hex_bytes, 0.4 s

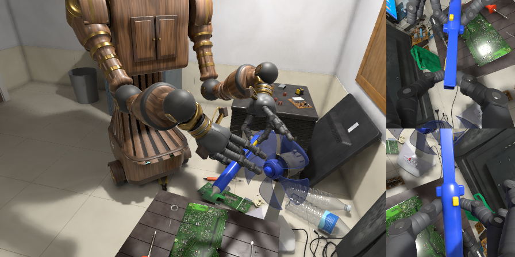R 125 430 554, 64 76 10, 66 -48 -58, 18, tips 0 -18 144, 23 78 145, 0 18 146, -23 77 145. L 201 415 652, -21 64 -74, -69 44 57, 7, tips 0 12 144, 23 -97 134, 0 -12 146, -23 -97 134. Camera 685, 1 51 86, 100 -3 0

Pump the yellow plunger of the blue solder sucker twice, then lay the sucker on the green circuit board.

801800800800800800F9680080080080080080080080080080080080086B7FF896800800800FFF80080080080081C81380080080080081C813
